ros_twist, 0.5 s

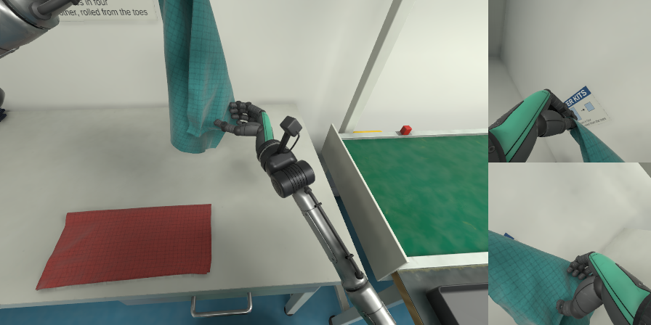R 565 -16 1015, 52 85 0, 85 -52 0, 55, tips 15 12 124, 21 82 125, 4 82 126, -12 82 122, -28 85 110. L 588 48 1315, 72 33 -61, -55 -26 -79, 0, tips 15 -46 125, 22 -53 127, 3 -46 125, -12 -47 121, -27 -49 110. Base. Head -6 41. Camera 127 -8 1320, 68 -7 -73, -10 -100 1

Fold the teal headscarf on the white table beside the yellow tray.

right_twist: {linear: {x: -0.028, y: -0.014, z: 0.000}, angular: {x: -0.04, y: 0.03, z: -0.14}}
right_gripper: {position: 0.055}
right_thumb: {thumb_x: 0.000, thumb_y: 0.000, thumb_z: 0.000}
right_index: {index_x: 0.000, index_y: 0.000, index_z: 0.000}
right_middle: {middle_x: 0.000, middle_y: 0.000, middle_z: 0.000}
right_ring: {ring_x: 0.000, ring_y: 0.000, ring_z: 0.000}
right_little: {little_x: 0.000, little_y: 0.000, little_z: 0.000}
left_twist: {linear: {x: 0.000, y: 0.000, z: 0.000}, angular: {x: 0.00, y: 0.00, z: 0.00}}
left_gripper: {position: 0.000}
left_thumb: {thumb_x: 0.000, thumb_y: 0.000, thumb_z: 0.000}
left_index: {index_x: 0.000, index_y: 0.000, index_z: 0.000}
left_middle: {middle_x: 0.000, middle_y: 0.000, middle_z: 0.000}
left_ring: {ring_x: 0.000, ring_y: 0.000, ring_z: 0.000}
left_little: {little_x: 0.000, little_y: 0.000, little_z: 0.000}
cmd_vel: {linear: {x: 0.000, y: 0.000}, angular: {z: 0.000}}
head: {pan: 0.00, tilt: 0.00}
